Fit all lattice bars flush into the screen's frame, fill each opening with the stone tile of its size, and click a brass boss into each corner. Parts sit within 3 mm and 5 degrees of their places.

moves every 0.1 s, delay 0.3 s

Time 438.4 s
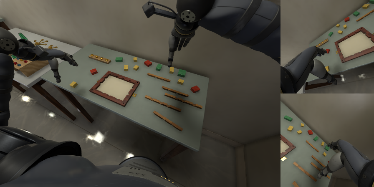C553 R531566348500600500528500596096t515488623i521606624m504606625r487607622l472604602e596535290 L413587347500600500472500404096t515512623i521394624m504394625r487393622l472396602e378592273

hold
R500497500 L500497500
R500491500e500491500 L500491500e500491500
R500483500e500483500 L500483500e500483499
R500477499e500478500 L500477499e500478500
R500474499e499476500 L501473499e499475502
R500475500e500476500 L501474500e499476502
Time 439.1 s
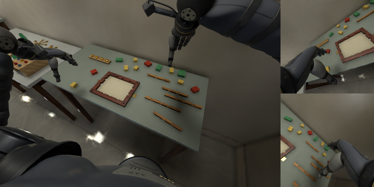C553 R531565348500600500528500596096t515488623i521606624m504606625r487607622l472604602e596535290 L413587347500600500472500404096t515512623i521394624m504394625r487393622l472396602e378592273

R500477500e500478500 L500478500e500478501
R501480500e500480500 L500481500e500481499
R501480500e500480500 L500481500e500480499
R500484500e501482500 L500483500e501483498
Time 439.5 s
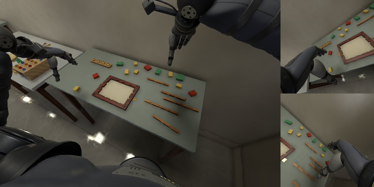C553 R531564348500600500528500596096t515488623i521606624m504606625r487607622l472604602e596534290 L413586347500600500472500404096t515512623i521394624m504394625r487393622l472396602e377591273

R500491499e501488500 L500490500e502489497
hold
hold
R500500501 L500500500
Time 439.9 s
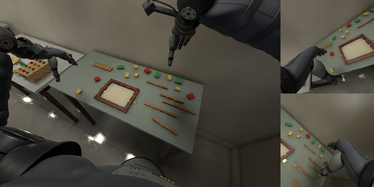C553 R531565348500600500528500596096t515488623i521606624m504606625r487607622l472604602e596535291 L413587348500600500472500404096t515512623i521394624m504394625r487393622l472396602e378592273

hold
hold
B500500502
B500500509
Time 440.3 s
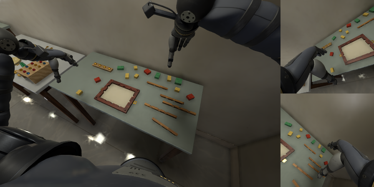C553 R531566348500600500528500596096t515488623i521606624m504606625r487607622l472604602e596536290 L413588347500600500472500404096t515512623i521394624m504394625r487393622l472396602e378592272

B500500519
B500500528
R498499500 L498500499 B500500536
B500500545
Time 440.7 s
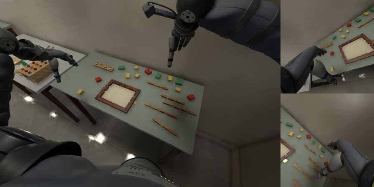C553 R531566348500600500528500596096t515488623i521606624m504606625r487607622l472604602e596536290 L413587347500600500472500404096t515512623i521394624m504394625r487393622l472396602e377592272

L499500499 B500500552
R499500500 B500500559
B500500564
B500500570
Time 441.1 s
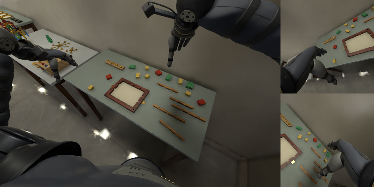C553 R531566348500600500528500596096t515488623i521606624m504606625r487607622l472604602e596535290 L413587347500600500472500404096t515512623i521394624m504394625r487393622l472396602e378592272

R499500499 L499500499 B500500574
B500500578
B500500580
L500499499 B500500582
